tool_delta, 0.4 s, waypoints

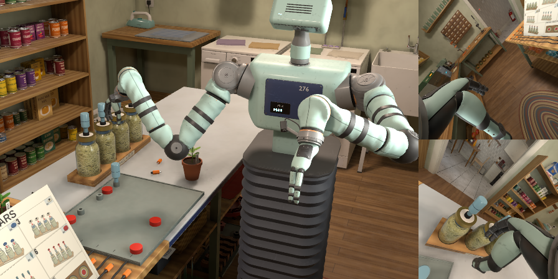R -344 652 1725, -1 100 0, -69 -1 73, 46, tips 12 10 104, 18 68 105, 3 69 105. L 227 580 1071, 0 100 0, 34 0 94, 81, tips 13 10 103, 18 -89 104, 3 -90 105. Base. Camera 901, 1 39 92, 100 -2 0

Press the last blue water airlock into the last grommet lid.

R543438624500499490501t500500500i500501500m500500500 L500501500500500500500 B500500500
